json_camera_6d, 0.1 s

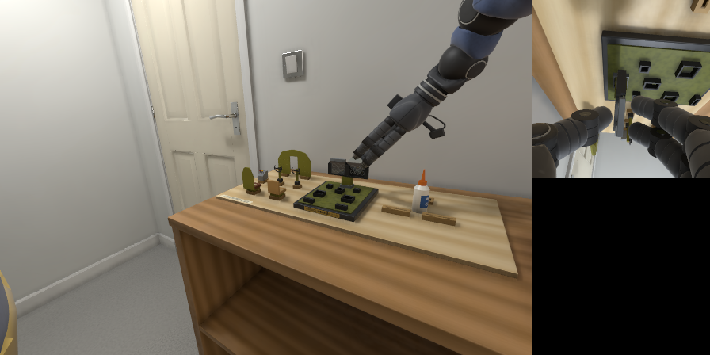R 262 -58 637, -47 64 60, -59 27 -76, 18, tips 0 -21 177, 15 19 178, -15 19 178. Base. Camera 277, -7 -95 -30
{"arm": {"position": [0.262, -0.058, 0.637], "rotation": [0.652, 0.715, -0.253, -0.594, 0.275, -0.756], "gripper": 0.018, "thumb": [0.000, -0.021, 0.177], "index": [0.015, 0.019, 0.178], "middle": [-0.015, 0.019, 0.178]}, "base": [0.000, 0.000, 0.000]}

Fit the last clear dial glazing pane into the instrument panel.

{"arm": {"position": [0.262, -0.057, 0.637], "rotation": [0.652, 0.719, -0.242, -0.587, 0.277, -0.761], "gripper": 0.018, "thumb": [0.000, -0.021, 0.177], "index": [0.015, 0.020, 0.178], "middle": [-0.015, 0.019, 0.178]}, "base": [0.000, 0.000, 0.000]}
